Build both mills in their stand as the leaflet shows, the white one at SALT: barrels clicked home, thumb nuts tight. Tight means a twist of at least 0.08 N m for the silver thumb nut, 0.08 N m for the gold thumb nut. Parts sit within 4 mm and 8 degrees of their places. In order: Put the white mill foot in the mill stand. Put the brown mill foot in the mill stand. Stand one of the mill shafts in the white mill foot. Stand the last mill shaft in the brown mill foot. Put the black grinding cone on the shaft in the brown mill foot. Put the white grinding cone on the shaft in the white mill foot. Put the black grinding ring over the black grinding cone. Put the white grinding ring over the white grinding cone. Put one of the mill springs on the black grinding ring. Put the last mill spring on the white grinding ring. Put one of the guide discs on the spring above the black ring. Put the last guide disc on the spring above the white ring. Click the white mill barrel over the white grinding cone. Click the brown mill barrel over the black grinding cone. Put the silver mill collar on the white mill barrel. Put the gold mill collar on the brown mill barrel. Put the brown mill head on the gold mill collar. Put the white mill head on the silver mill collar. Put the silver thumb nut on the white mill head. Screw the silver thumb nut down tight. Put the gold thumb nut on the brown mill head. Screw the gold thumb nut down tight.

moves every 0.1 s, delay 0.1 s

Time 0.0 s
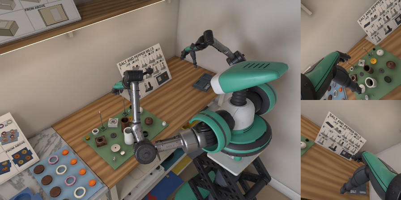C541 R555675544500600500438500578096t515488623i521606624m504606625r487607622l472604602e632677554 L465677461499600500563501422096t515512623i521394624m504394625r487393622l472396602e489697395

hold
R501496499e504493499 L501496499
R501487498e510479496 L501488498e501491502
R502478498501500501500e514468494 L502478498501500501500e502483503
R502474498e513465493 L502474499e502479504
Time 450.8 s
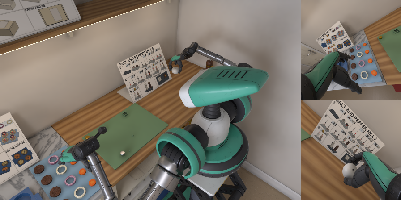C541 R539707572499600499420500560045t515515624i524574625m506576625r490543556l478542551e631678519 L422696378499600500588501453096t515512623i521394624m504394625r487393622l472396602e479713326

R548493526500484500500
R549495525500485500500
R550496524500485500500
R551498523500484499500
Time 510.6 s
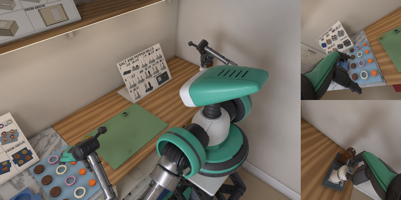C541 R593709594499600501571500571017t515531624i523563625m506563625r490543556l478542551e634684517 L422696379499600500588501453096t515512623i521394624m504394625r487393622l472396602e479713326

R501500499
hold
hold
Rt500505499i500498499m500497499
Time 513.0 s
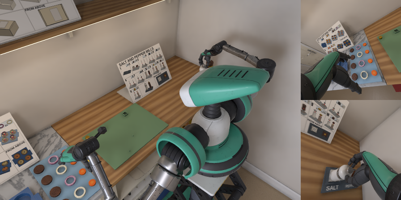C541 R593710592501600500444501583034t515522624i523572625m506571625r490540566l479539560e651662502 L422696378499600500588501453096t515512623i521394624m504394625r487393622l472396602e479713326

R500500500500451501500
R500500500500450501500
R501500500499450500500
R500501499499458500500
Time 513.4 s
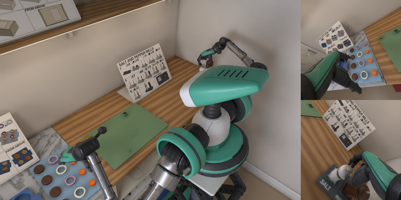C541 R593709593500600501404499527034t515522624i523572625m506571625r490540566l479539560e643673511 L422696378499600500588501453096t515512623i521394624m504394625r487393622l472396602e479713326

R498501498499476500500
R499500498499492499500
hold
hold
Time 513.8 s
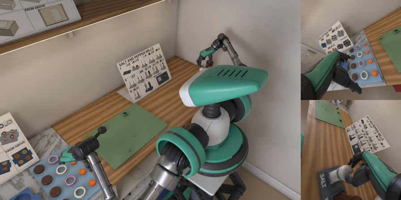C541 R593709593499600501401499488034t515522624i523572625m506571625r490540566l479539560e629680519 L422696379499600500588501453096t515512623i521394624m504394625r487393622l472396602e479713326

hold
Rt500501500
Rt500504501i500494501m501496501
Ri500491501
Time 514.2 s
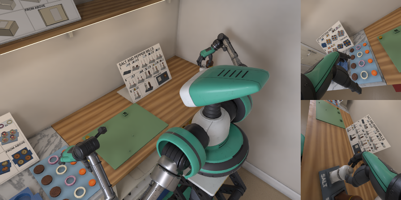C541 R593709592500600500401500488034t515522624i523572625m506571625r490540566l479539560e629680520 L422696378499600500588501453096t515512623i521394624m504394625r487393622l472396602e479712326

Rt500504500i500495500m500495500
Rt500506500i500496500m500494500
Rt500506499i500496499m500497499
Rt500501500i500498500m500499500
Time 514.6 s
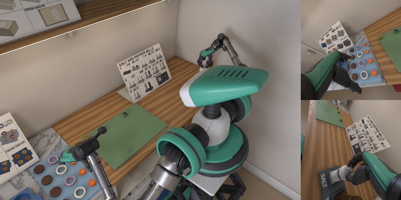C541 R593709592500600500401500488022t515527624i523564626m506565625r490540566l479539560e629680520 L422696378499600500588501453096t515512623i521394624m504394625r487393622l472396602e479712326

Rt500504499i500498499m500497499l500500499
Rt501510498i499496499m500494498r500500497l500500497
Rt501508498m500495498
R500500500500501500500t500505499i500498500m500496499r500500497l501500497
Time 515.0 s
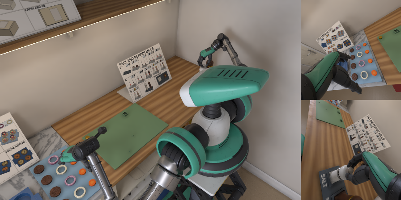C541 R593709592500600500401500488018t515530624i523562625m507564625r490540564l479540558e629680520 L422696378499600500588501453096t515512623i521394624m504394625r487393622l472396602e479712326

R501500501501517500500i500498499r500500497l501500498
R501499502501539499500t500506498l500500498
R501498500500551500500r500500497l500500498
R499499499500554501500l500500498e540458464
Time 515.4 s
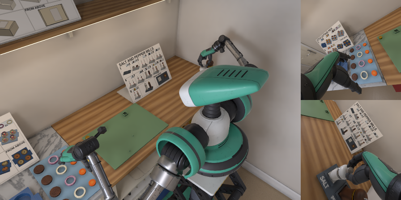C541 R593710593501600500403501524018t515530624i524561625m507564626r490540561l479540555e639677514 L422696379499600500588501453096t515512623i521394624m504394625r487393622l472396602e479713326

R499499499500552501500t501508498i500497499m499495498r500501498l500501498
R498499500501549501500t501509497m499494497r500501498l500501498
R499499501501548500500
R499499501501547500500t501511497i499496499m500493497r500501498l500501498
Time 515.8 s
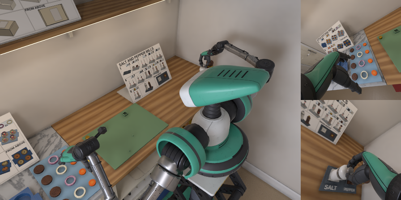C541 R592710593500600499444501583017t515530624i524561625m506564625r490541558l478541552e650662502 L422696378499600500588501453096t515512623i521394624m504394625r487393622l472396602e479713326

R499498501501548500500t501513497i499495499m500492498
R499498501501551500500t501515496i499494498m500491497r499501499e490510514
R499499501501553500500r499501499
R501500502501552500500t501512497i499495499m500492497
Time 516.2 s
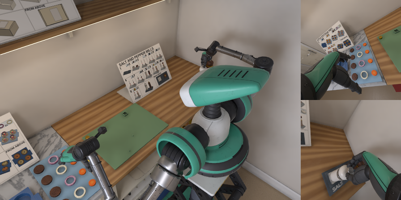C541 R592710593500600500511500599016t515531624i524560625m506564625r490542556l478541551e648659504 L422696378499600500588501453096t515512623i521394624m504394625r487393622l472396602e479712326

R503501501500548499500t501511497i499496499m499493497e466572531
R501501499499531499500t501510497i499497499r500501500
Rt501509498m500494498
Rt501506499i499498500m500495499
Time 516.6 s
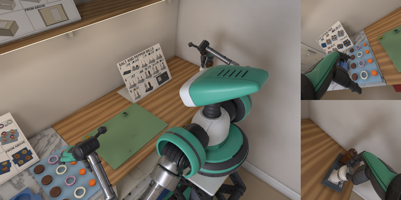C541 R592710594499600500561500579016t515530624i524560625m506563625r490543556l478542551e637681515 L422696379499600500588501453096t515512623i521394624m504394625r487393622l472396602e479713326

R501499498500500500500
Rt501505499i500499500m500496499l500500501
R500500500t501504499m500497498r500499502l501500502
Rt500503500i500500499m500498499
